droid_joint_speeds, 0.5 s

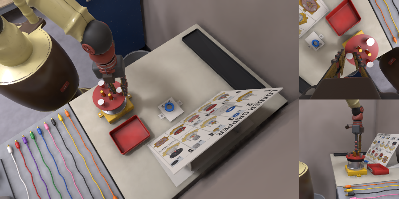R joints -4 8 30 96 0 44 65, 564 38 151, 1 -1 -100, -87 -49 -1, 29. Torso joints 253. Base. Camera 851 -189 784, -23 35 -91, 89 45 -5

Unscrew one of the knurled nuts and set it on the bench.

[0.00, 0.03, -0.05, 0.02, -0.01, 0.01, 1.08, 1.00, 0.000, 0.000, 0.000, 0.000]
